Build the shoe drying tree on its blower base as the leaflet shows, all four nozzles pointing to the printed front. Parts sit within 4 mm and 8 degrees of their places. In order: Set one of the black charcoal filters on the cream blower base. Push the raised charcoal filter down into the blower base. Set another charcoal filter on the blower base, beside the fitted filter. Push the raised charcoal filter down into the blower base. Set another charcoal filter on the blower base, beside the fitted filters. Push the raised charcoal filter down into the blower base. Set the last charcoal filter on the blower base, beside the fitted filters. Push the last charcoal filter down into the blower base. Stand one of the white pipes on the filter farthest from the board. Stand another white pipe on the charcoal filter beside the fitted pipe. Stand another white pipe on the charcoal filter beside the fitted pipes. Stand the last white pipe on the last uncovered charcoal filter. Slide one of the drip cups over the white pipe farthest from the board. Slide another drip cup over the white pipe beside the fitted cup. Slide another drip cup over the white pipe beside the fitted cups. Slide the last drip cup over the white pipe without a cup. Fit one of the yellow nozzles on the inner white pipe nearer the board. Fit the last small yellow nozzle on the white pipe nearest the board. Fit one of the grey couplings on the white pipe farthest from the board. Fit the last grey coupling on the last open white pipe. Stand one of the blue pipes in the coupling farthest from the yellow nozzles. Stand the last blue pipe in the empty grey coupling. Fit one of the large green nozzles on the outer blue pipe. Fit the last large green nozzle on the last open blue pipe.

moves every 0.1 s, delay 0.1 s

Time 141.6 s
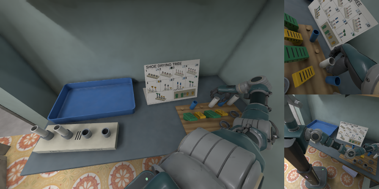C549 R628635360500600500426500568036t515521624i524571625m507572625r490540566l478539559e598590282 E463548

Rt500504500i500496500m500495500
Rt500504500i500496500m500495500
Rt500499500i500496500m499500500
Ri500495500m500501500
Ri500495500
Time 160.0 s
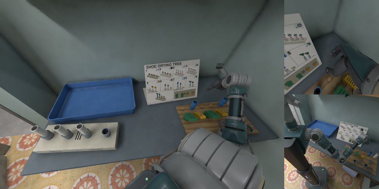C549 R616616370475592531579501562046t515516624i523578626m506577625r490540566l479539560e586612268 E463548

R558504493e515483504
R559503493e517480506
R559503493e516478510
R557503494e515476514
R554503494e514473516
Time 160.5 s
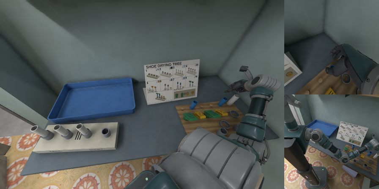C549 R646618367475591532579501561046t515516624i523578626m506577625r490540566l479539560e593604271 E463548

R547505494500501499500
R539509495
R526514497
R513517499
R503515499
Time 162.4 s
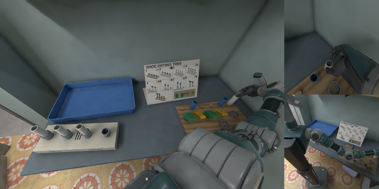C549 R666627366475592532580500560046t515516624i523578626m506577625r490540566l479539560e597594278 E463548

R497517501
R497515500
R498511499
R498506499
hold
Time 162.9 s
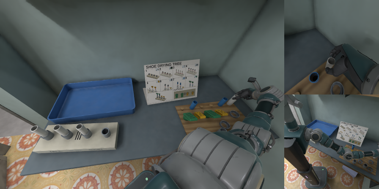C549 R666635366475592532580500560046t515516624i523578626m506577625r490540566l479539560e596595279 E463548

hold
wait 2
R499499498t500505500i500495500m500496500
R501499498
Ri500495500m500496500
Rt500503500i500495500m500496500
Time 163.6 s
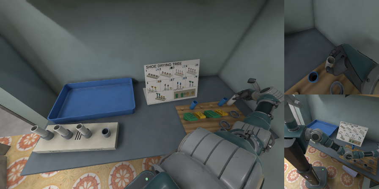C549 R666636366475592532580500560038t515520624i523574626m506574625r490540566l479539560e596595279 E463548

Rt500503500i500495500m500496500
Rt500503500i500495500m500496500
Rt500504500i500494500m500496500
Ri500494500m500496500
Rt500501500i500499499m500496500
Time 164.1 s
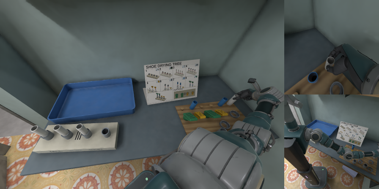C549 R666635366475592532580500560028t515524624i523567626m506568625r490540566l479539560e596595280 E463548

Rt500499500i500500499m500496500
Rt500503499i500497499m501500500
Rt500509498i500494499m500499499r500501498l500501498
Rt500511498i500494499m500498499r500500497l500500497
Rt501510498l501500497
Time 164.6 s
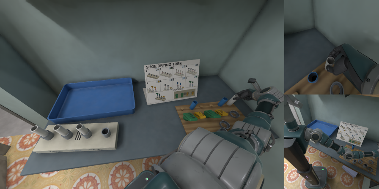C549 R666635366475592532580500560026t515525624i524565625m506567625r490540565l479539558e596595280 E463548

R498493499i499494499m500496499r500500497l501500497
R498486499r500500497
R498478499r500500497l500500498
R497473499t502510498r500500497l500500498
R493465499l500500498
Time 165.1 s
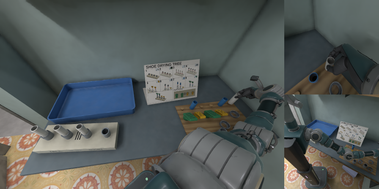C549 R666628366476592532580500560026t515525624i524565626m507566625r491540560l479539554e597594278 E463548

R486460498i499493498r500501497l500501498
R473458496501499500500t502511498l500501498
R461462495501497501500t502512498m499495498
R450470494501494501500t502513497i498492498r499501499l500501499
R445479494500490502500
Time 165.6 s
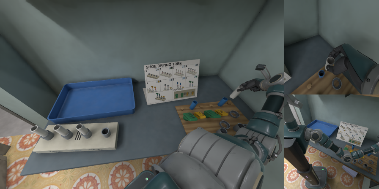C549 R654611364475591532578500562025t515525624i524564626m506566625r491541557l479540552e597597273 E463548

R442488494501486502500r499501499l500501499e493515485
R442492494501484503500r500501499
R441497493502481503500
R440498494503480503500
R440499494503479503500
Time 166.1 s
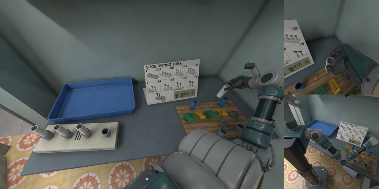C549 R623606360464590526558500582025t515525624i523565626m506566625r490542556l478542551e592607264 E463548

R441499495503479503500
R441499495503479503500
R441500494503479503500
R440499494504479503500
R440499494504479503500
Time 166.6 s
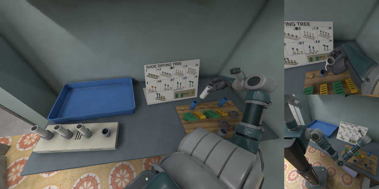C549 R594606356453587515526497596025t515525624i523565626m506566625r490542556l478542551e587613262 E463548

R440499494504479502500
R440499494504480502500
R440498494504480501500
R440498494503480501500
R440498493503479500500
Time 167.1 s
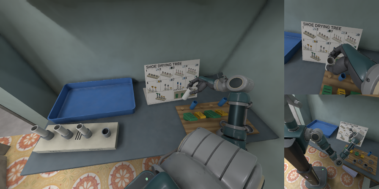C549 R567606353449586504495492600025t515525624i523565626m506566625r490542556l478542551e583617262 E463548

R440499493503480499500
R440498492503480499500
R440497492503480499500
R440498491502480498500
R440498490502480497500
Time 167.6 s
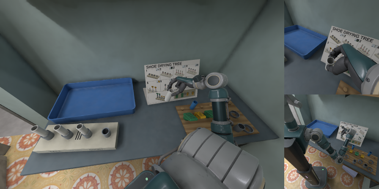C549 R535606348452587489458489590025t515525624i523565626m506566625r490542556l478542551e580618268 E463548

R441498488501480497500
R441497485501480497500
R442498482501480497500
R443498479501480497500
R444498477500480497500
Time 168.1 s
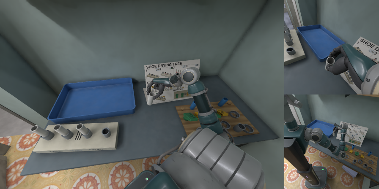C549 R507605340465590475429491570025t515525624i523565626m506566625r490542556l478542551e579614282 E463548

R445497474500480497500
R446497472500480497500
R446497470500480497500t501512497i499491497r500501500
R447497469499481497500
R448498468499482498500e462500531
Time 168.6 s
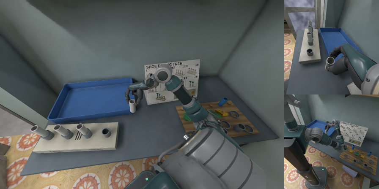C549 R483605327480592466410496544025t515525624i523564625m506566625r490542556l478542551e573609296 E463548

R448498467499485499500e455506524
R448498466499488499500e452508519
R452497467500491499500e454506515
R456498469500494500500e458507509
R463502474500497500500
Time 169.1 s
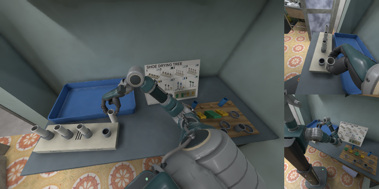C549 R457605310491592461403500522025t515525624i523564625m506566625r490543556l478542551e547612310 E463548

R470507479
R482513486
R491515492
R498511497
R499504499
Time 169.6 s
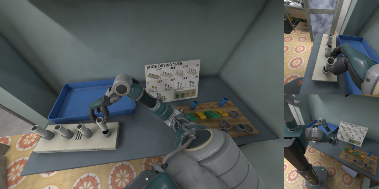C549 R449610304492591460402500522025t515525624i523564625m506566625r490543556l478542551e541615308 E463548

hold
hold
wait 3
R501500498t502512497m501496499
R502500498
hold
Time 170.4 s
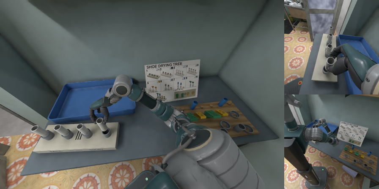C549 R449611304491591460402500522025t515525624i524564625m507566625r490543556l478542551e542615307 E463548

hold
hold
R499504497500500499500
R498508497500500498500
R498510497
R499510497500500499500
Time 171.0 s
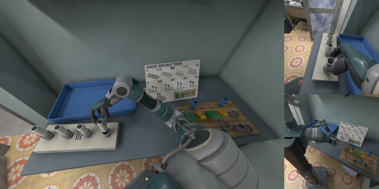C549 R449613303493592460402502522025t515525624i524564625m507566625r490543556l478542551e542616307 E463548

R499509498
R500508498t503513498
R500507499
R500506499
R499505499
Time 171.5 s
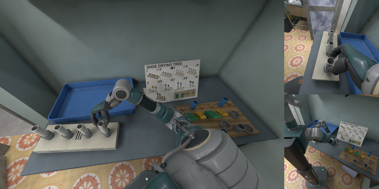C549 R449617303493591460402502522025t515525625i524564625m507566625r490543556l478542551e543617305 E463548

R499504498
R500503498
hold
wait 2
R500504499t502521494i498487496m499493497l500500501
R500506499t503532488i497482493m499487495
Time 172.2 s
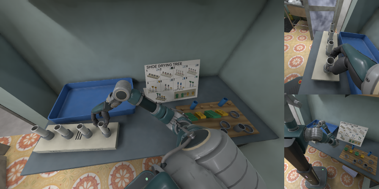C549 R448618303493591460402502522025t516525625i524564625m507566625r490543556l478542551e543617305 E463548

R500509498t503533488i497481493
R500512498t503533488i497480493m499486495
R500515499
R500517499t502533487l500500499
R501518499
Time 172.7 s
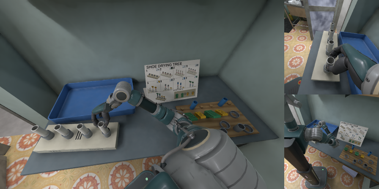C549 R448620304492591460402501521023t518526625i523564625m506564624r490543556l478542551e544618304 E463548

R501517498
R501514498
R501510498t500533487m500488495
R501505498t501533487i498482494m500486495
R501502498
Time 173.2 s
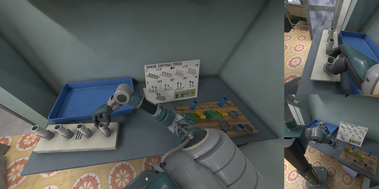C549 R448623304492591460402501522023t518526624i524564625m506564624r490543556l478542551e545618303 E463548

R501501498
hold
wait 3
Rt500518495i498490497m499492497
Rt500499500i500499500m500499500
Ri500501500m500501500
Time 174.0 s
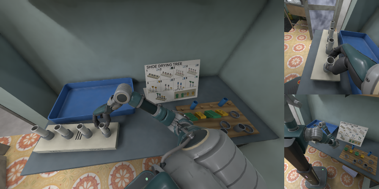C549 R448623304493592460402501522025t518525625i525565626m506565625r490543556l478542551e545618303 E463548

Rt500499500i500502500m500502500
Rt500499500i500502500m500502500
Rt500498500i500502500m500502500
Rt499493500i499509500m500508500r500499502l501499503
Rt498489500i499513500m500516500r500498506
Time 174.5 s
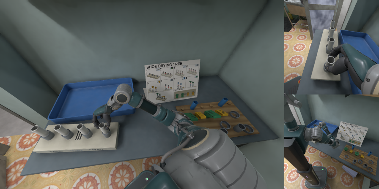C549 R449623303493592460402502522030t519523625i525568626m507569625r490543556l478542551e545618303 E463548

Rt497486499i499516499m500518500r500499505l501498506
Rt498484499i500516499m500517500r500499503l500499503
Rt498489500i500511500m500509500r500500502
Rr500500502l500500502
Rr500500502l500500503
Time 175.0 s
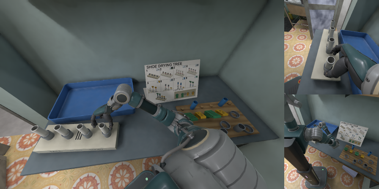C549 R449623303493591460402502522072t515503624i524590625m507591625r490541562l478540556e545618303 E463548

Rr500500502l500500502
Rr500500502l501500502
hold
Rr500499501
Rr500499501
R500493499
R500480499e493497506
R508473506
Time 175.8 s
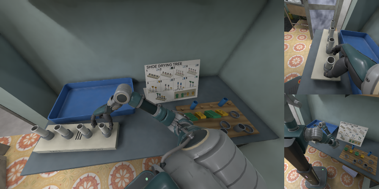C549 R449622303493591460402502521074t515502624i524591626m507591625r490540566l479539559e545618303 E463548

R522477519501501500500
R536487531501503500500
R543496537500505500500
R545503539500508500500
R545505539501510500500e541490488
